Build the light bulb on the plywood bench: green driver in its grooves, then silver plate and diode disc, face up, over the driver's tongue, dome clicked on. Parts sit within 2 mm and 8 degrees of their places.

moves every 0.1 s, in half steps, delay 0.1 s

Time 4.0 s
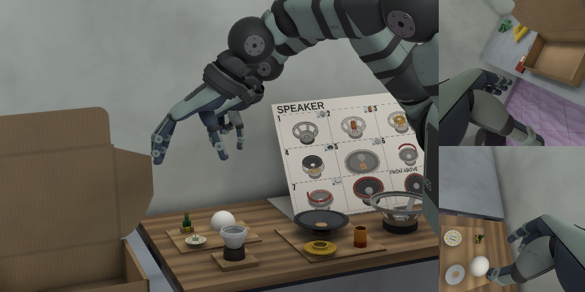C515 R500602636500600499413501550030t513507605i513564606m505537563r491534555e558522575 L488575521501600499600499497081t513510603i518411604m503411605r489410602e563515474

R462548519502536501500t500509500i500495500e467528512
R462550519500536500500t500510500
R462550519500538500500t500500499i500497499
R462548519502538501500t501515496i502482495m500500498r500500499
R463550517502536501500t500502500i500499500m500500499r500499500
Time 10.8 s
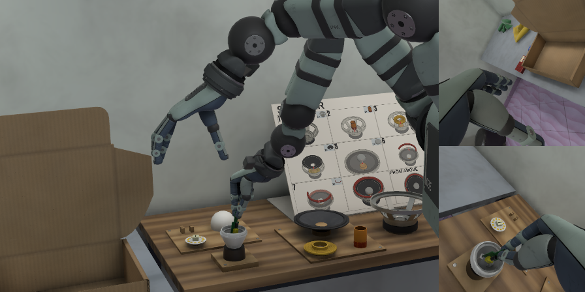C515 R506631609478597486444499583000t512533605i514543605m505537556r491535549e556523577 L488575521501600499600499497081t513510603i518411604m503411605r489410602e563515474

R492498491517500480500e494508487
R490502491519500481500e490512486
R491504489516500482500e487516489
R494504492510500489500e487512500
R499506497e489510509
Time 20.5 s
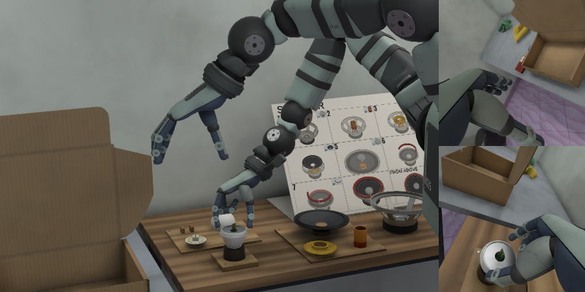C515 R504636608496591458400497504039t513503605i513571605m505537560r491534553e566535634 L488575521501600499600499497081t513510603i518411604m503411605r489410602e563515474

R501468496513500498500t500502500r500500502
R502472494520500498500m500500501
R500476494521498499500
R502482494520498498500
R501486496516500497500
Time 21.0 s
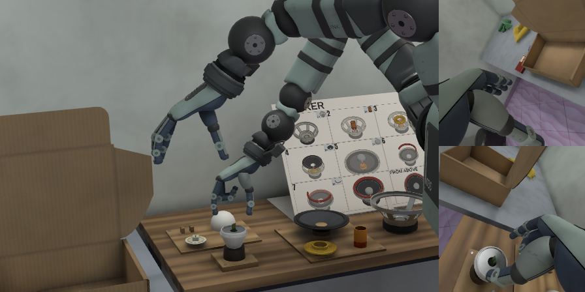C515 R504629608498596472400499503039t513504605i513574605m505537562r491534556e568526625 L488575521501600499600499497081t513510603i518411604m503411605r489410602e563515474

R503490499511500497500
R503494499506498500500
hold
hold
R486502512504500499500t500501500i500497500
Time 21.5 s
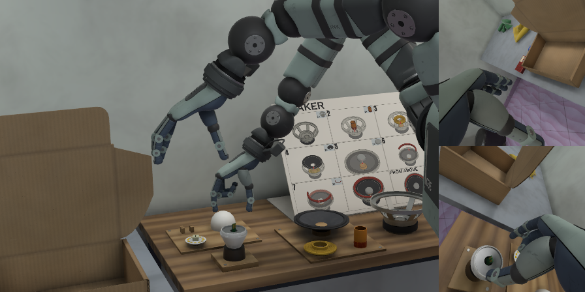C515 R504628608499598479400500503039t513504605i513574605m505537562r491534556e567522620 L488575521501600499600499497081t513510603i518411604m503411605r489410602e563515474

R467506529511500499500t500505500i500493500
R452508545515500501500t500508500i500490500
R442512557517500499500t500510500i500495500
R440520560519500500500t500503500i500495500
R445528553516500501500t500502500
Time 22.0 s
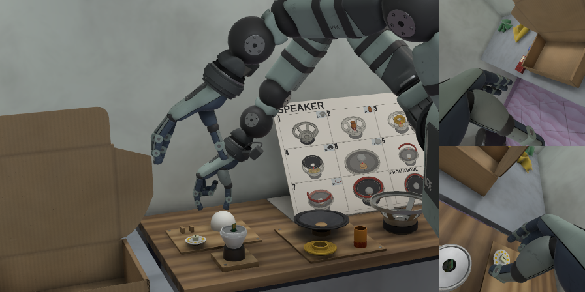C515 R491631620500600491400500503027t513512605i513566605m505537562r491534556e561526618 L488575521501600499600499497081t513510603i518411604m503411605r489410602e563515474

R460542539513500500500t500502500
R475552524508500501500i500497500m500500499r500500499
R488546511506500502500t500501500i499500500m500500501r501500500
R497534503t500501500r501500500
R503516499i500501500m500500501r500500501
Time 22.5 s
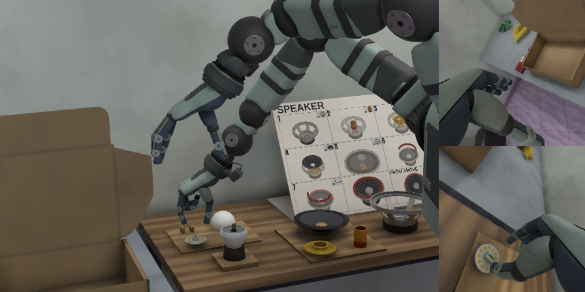C515 R483643628500600500400500502023t513514605i513563605m505537562r492534555e550538619 L488575521501600499600499497081t513510603i518411604m503411605r489410602e563515474

hold
R503498499r499500500
hold
Rt500503500i500498500
R503504499t500506500i500495500
R503510499i500495500
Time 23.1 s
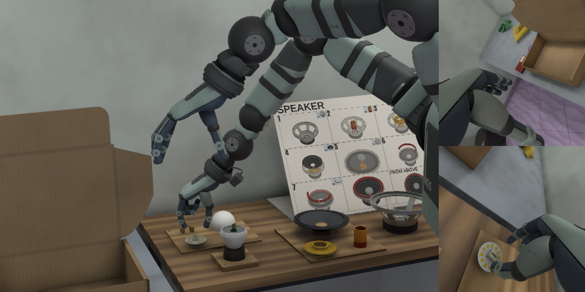C515 R483644628500600500400500502022t513516605i513563605m505537563r491534556e549540619 L488575521501600499600499497081t513510603i518411604m503411605r489410602e563515474

R503516499t500506500i500495500
R503518497t500506500i500494500
R503516497t500505500
R501514498t500505500i500494500
R501510498t499506500i500494500
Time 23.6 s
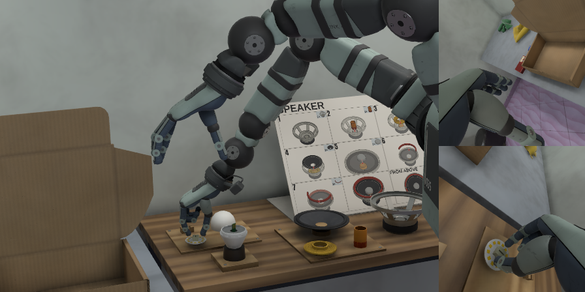C515 R483649628500600500400500502009t513524605i513555606m505537563r491534556e547543620 L488575521501600499600499497081t513510603i518411604m503411605r489410602e563515474

R503506499t499506500i500494500
R503502499t500506500i501494500
Rt501503499i501496499
Rt501507497i501492497m500500498r500500498
Rt501510496i501490496m500500497
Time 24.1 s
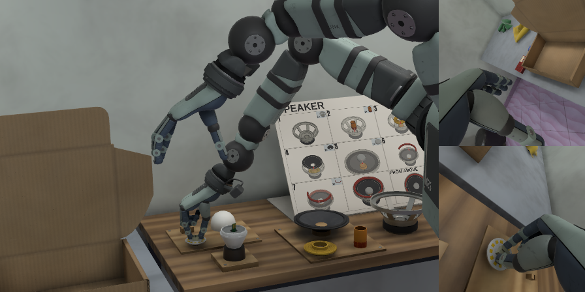C515 R483651628500600500400500502003t513528605i513551606m505537563r491534556e546544620 L488575521501600499600499497081t513510603i518411604m503411605r489410602e563515474

Rr500500497
Rt501511497i502490497m500500497
R503484499m500500497r500500498
R503458499r500500498
R503430497
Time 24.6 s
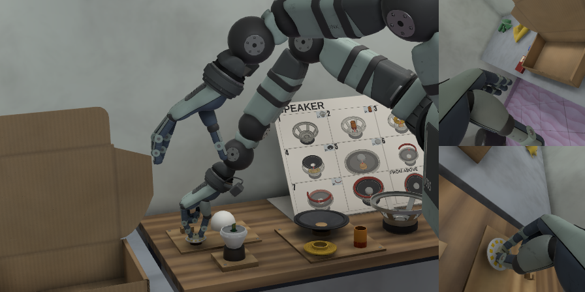C515 R483649629500600500400500502002t513529605i514550606m505537558r491534552e547544620 L488575521501600499600499497081t513510603i518411604m503411605r489410602e563515474

R503410497m500500497r500500498
R506402496500504500500
R509402490501510498500r500501498
R519420481501518498500m500500498r500501498
R528450471500528500500
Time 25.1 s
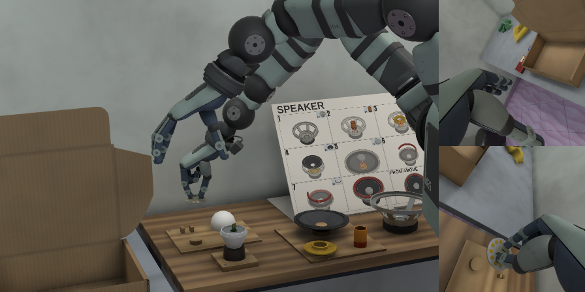C515 R485624627500600500400500508002t513529605i514550606m505537555r491534549e557528615 L488575521501600499600499497081t513510603i518411604m503411605r489410602e563515474

R532476466500534500500
R535492465500534500500m500501498r500501499e508478456
R535500465500536500500e504484455
R535502465500536500500
R535502463502536501500
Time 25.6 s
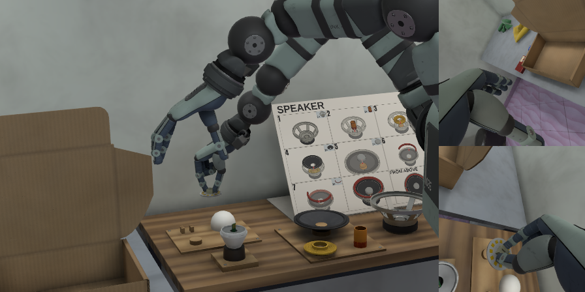C515 R493620618500600500408500539003t513529605i514550606m505538552r491536548e563519603 L488575521501600499600499497081t513510603i518411604m503411605r489410602e563515474

R535502463500536500500
R535502465500534500500
R533502469500534500500
R530502474500530500500
R522502478500522500500
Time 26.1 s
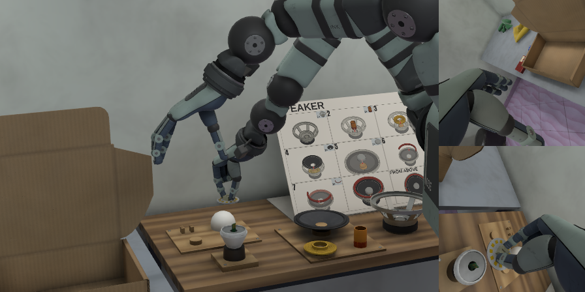C515 R502621609500600501426499567003t513529605i514550606m505538552r491536548e563517587 L488575521501600499600499497081t513510603i518411604m503411605r489410602e563515474

R515500486500514500500
R508500494
R503500499500502500500
hold
hold
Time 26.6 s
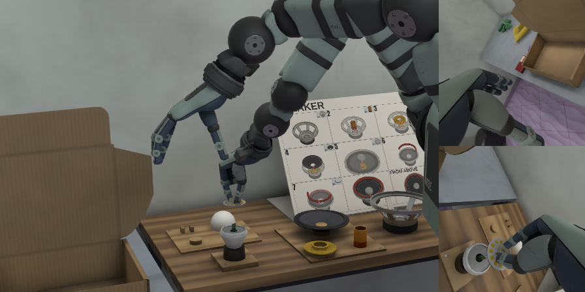C515 R505621607500600501432499574003t513529605i514550606m505538552r491536548e563517581 L488575521501600499600499497081t513510603i518411604m503411605r489410602e563515474

R500520500501502503500
R500542500501506503500
R500544500
R500536500
R502520501501502503500
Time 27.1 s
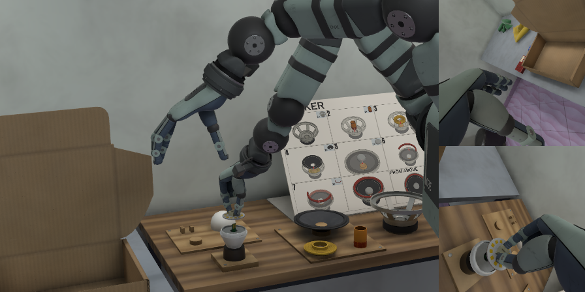C515 R504629607499600501434498575003t513529605i514550606m505538552r491536548e557521580 L488575521501600500600499497081t513510603i518411604m503411605r489410602e563515474

hold
R504498499500500500500
hold
Rt502510497r500501499
R500498500
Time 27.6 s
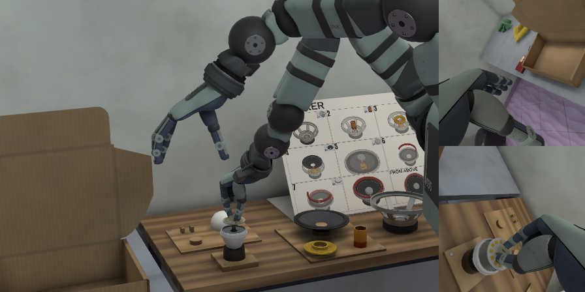C515 R504631607498600502435497576003t513529605i514550606m505538552r491536547e555523580 L488575521501600500600499497081t513510603i518411604m503411605r489410602e563515474

hold
R503500499
R503504499
R503508499
R500510500
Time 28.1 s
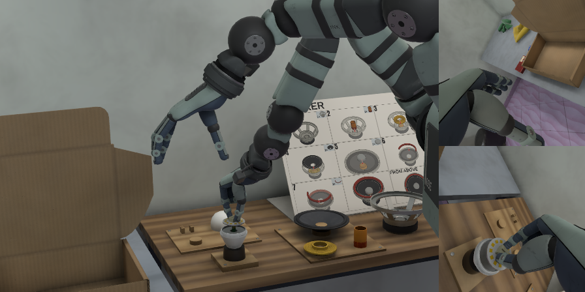C515 R504632607498600502435498576003t513529605i514550606m505538552r491537547e555523580 L488575521501600500600499497081t513510603i518411604m503411605r489410602e563515474

R500510500
R502508501
R504510501
R502510501
R502508501
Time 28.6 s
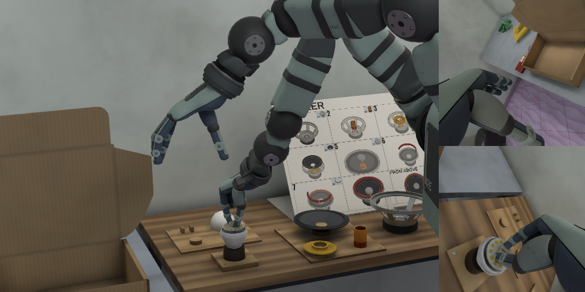C515 R504635607498600502435498576003t513529605i514550606m505538552r491537547e553525580 L488575521501600500600499497081t513510603i518411604m503411605r489410602e563515474

R502508501
R503506499
hold
R503500499
R502500501
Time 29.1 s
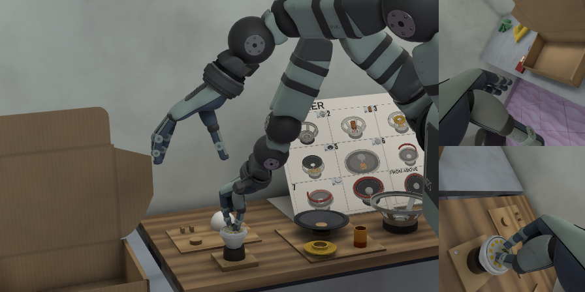C515 R504637607498600502435497576003t514529605i514550606m505538552r491537547e551527579 L488575521501600500600499497081t513510603i518411604m503411605r489410602e563515474

hold
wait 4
R502502501t501505499i501495499
R502502501500498500500t500501500i500499500
Rt500499500i500501500
Rt500499500
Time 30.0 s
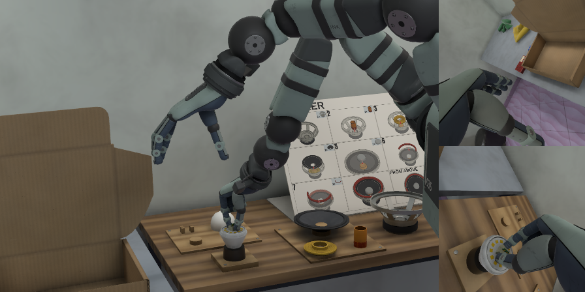C515 R504637607498600502434497575004t514528605i514551606m505538552r491537547e551527580 L488575521501600500600499497081t513510603i518411604m503411605r489410602e563515474

Rt500499500i500501500
R503500499t500498500i500501500
R503498499t500495500i499505500m500500501
R502494501t500491499i499508499m500500502r500499504
R502476501t499489499i499511499m500499506r500497505
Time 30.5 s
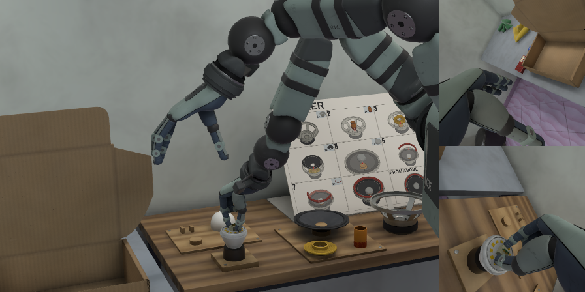C515 R504637607498600502434498575009t513524605i513554606m505538553r491537547e551527580 L488575521501600500600499497081t513510603i518411604m503411605r489410602e563515474

R502458507t499489499i499511499m500499507r500499505
R498452531500496500500t500489500i500511500m500499506r500499504
R495458559500490500500t500489500i500510500m500500504r500499504
R490480583500484500500t500489500i500511500m500500503
R488504595498482499500t500489500i500511500
